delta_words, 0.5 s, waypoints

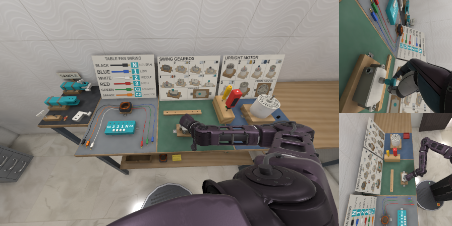R 101 527 344, 34 74 58, -83 -4 55, 8, tips 13 25 104, 13 54 106, 6 38 53, -9 36 47, -18 35 43. Base. Head -17 52. Camera 1450, 0 79 61, 100 0 0

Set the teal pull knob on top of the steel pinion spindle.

R down 1 tipaway 0 open 12t500492500i500508500m500500505r500498505l500499503 B500500500
